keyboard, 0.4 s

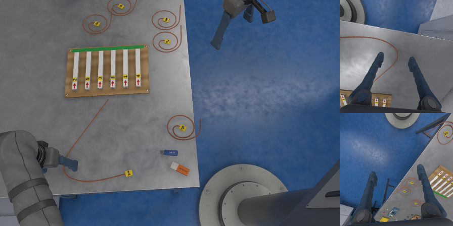R 170 699 504, 0 100 0, -74 0 -67, 124. L -358 846 125, 0 100 0, -100 0 -5, 78. Camera 898, -2 94 33, 100 2 0

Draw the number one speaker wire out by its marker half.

L> d9 r54 s5 z46
